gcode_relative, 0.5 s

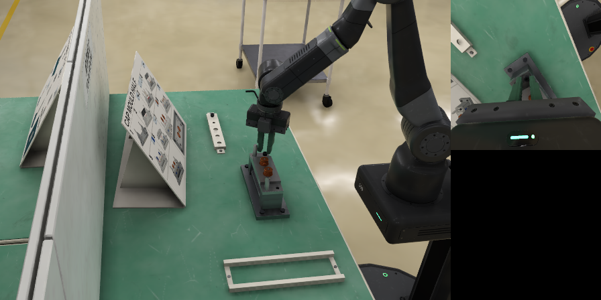R 449 -155 97, 0 -1 -100, -87 50 0, 15. Base. Camera 797 1026 917, -16 -81 -56, -99 17 4

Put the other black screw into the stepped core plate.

G91 G1 X27.6 Y-90.0 Z8.8 A0.2 B-0.2 C-0.1 S26.3
